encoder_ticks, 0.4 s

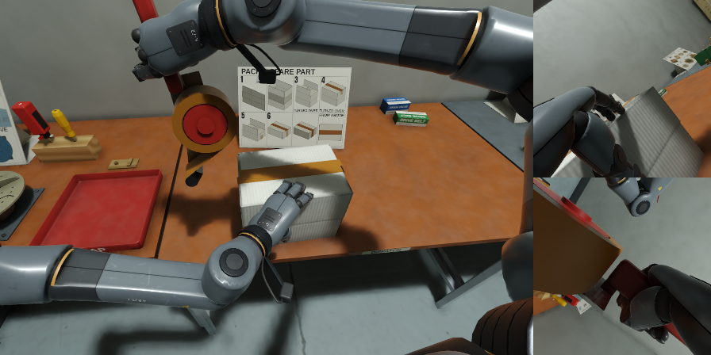R joints 95 68 -78 103 -45 20 63, 587 56 1296, 87 42 -25, -46 87 -15, 0, tips 30 73 88, 26 69 119, 6 32 74, -12 26 69. L joints 65 39 -99 120 -32 -53 107, 422 -161 991, 44 -48 -76, -53 55 -65, 89, tips 17 6 123, 28 -99 125, 6 -100 125, -17 -99 121. Torso joints 685. Base. Head -14 46. Camera 127 -19 1442, 68 -17 -72, -25 -97 0
3128,2821,1162,3217,1534,2277,2762,0,30,73,88,26,69,119,6,32,74,-12,26,69,2787,2492,921,3418,1685,1440,3260,89,17,6,123,28,-99,125,6,-100,125,-17,-99,121,685,0,0,2048,1886,2569

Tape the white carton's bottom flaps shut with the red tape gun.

2893,2849,1345,3302,1662,2206,2676,0,32,88,71,25,53,115,6,32,68,-12,27,65,2791,2488,916,3413,1714,1444,3253,74,17,6,124,28,-97,125,6,-82,125,-17,-99,121,685,0,0,2048,1887,2569
